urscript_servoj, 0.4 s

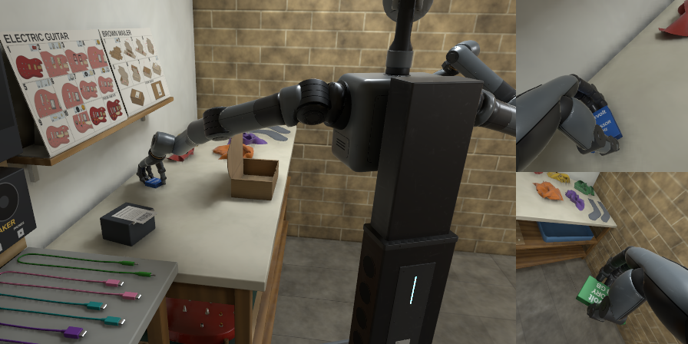R joints -14 68 44 135 85 -90 14, 419 -392 1186, -1 0 -100, 97 25 -1, 39, tips 17 16 123, 26 71 125, 6 71 124, -15 70 120. L joints 41 65 -64 44 74 -28 50, 618 673 861, 13 -12 -98, -68 -74 0, 53, tips 17 -6 124, 26 -76 125, 6 -76 124, -15 -77 121. Torso joints 720. Base. Camera -881 595 1465, 91 -21 -37, -22 -97 2
servoj([-0.2487, 1.1913, 0.7651, 2.3527, 1.4885, -1.5665, 0.2450]) # right
rq_move(152) # right
set_thumb([0.017, 0.016, 0.123]) # right
set_index([0.026, 0.071, 0.125]) # right
set_middle([0.006, 0.071, 0.124]) # right
set_ring([-0.015, 0.070, 0.120]) # right
servoj([0.7144, 1.1378, -1.1157, 0.7672, 1.2849, -0.4806, 0.8785]) # left
rq_move(113) # left
set_thumb([0.017, -0.006, 0.124]) # left
set_index([0.026, -0.076, 0.125]) # left
set_middle([0.006, -0.076, 0.124]) # left
set_ring([-0.015, -0.077, 0.121]) # left
set_torso([0.720])
set_base([0.000, 0.000, 0.0000])

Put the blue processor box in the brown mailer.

servoj([-0.2520, 1.1864, 0.7686, 2.3550, 1.4876, -1.5675, 0.2424]) # right
rq_move(191) # right
set_thumb([0.019, 0.033, 0.120]) # right
set_index([0.026, 0.063, 0.124]) # right
set_middle([0.006, 0.066, 0.123]) # right
set_ring([-0.016, 0.069, 0.120]) # right
servoj([0.7297, 1.2821, -1.1420, 0.9586, 1.2518, -0.5284, 0.9829]) # left
rq_move(158) # left
set_thumb([0.018, -0.024, 0.123]) # left
set_index([0.025, -0.066, 0.124]) # left
set_middle([0.006, -0.071, 0.124]) # left
set_ring([-0.015, -0.075, 0.121]) # left
set_torso([0.721])
set_base([0.000, 0.000, 0.0003])
